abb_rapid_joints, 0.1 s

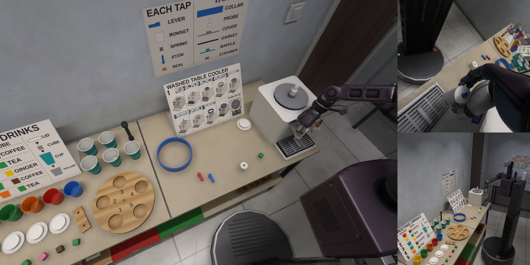R joints 94 48 -123 94 122 -55 -89, 433 -188 206, 8 -16 -98, -44 88 -18, 30, tips 13 18 104, 20 60 105, 5 61 105, -8 34 50, -18 33 45. Torso joints 781. Base. Camera 5 386 988, 52 -11 -85, -16 -99 2
MoveAbsJ [93.7,48.3,-123.1,94.0,122.0,-55.2,-89.2], vmax, fine, tool0;
g_MoveTo 30.1;
Set_thumb [13.1,18.1,104.3];
Set_index [19.9,60.5,105.0];
Set_middle [5.2,61.1,105.0];
Set_ring [-8.2,33.7,49.8];
Set_little [-17.8,33.4,45.2];
Set_torso [780.7];
Set_base [0.0,0.0,0.0];

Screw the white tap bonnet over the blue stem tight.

MoveAbsJ [95.4,53.7,-125.1,101.1,113.8,-41.5,-59.0], vmax, fine, tool0;
g_MoveTo 14.8;
Set_thumb [13.9,34.7,100.0];
Set_index [18.9,52.4,103.3];
Set_middle [4.7,52.2,102.5];
Set_ring [-8.2,34.2,48.4];
Set_little [-17.8,33.4,43.8];
Set_base [0.1,-0.1,0.0];
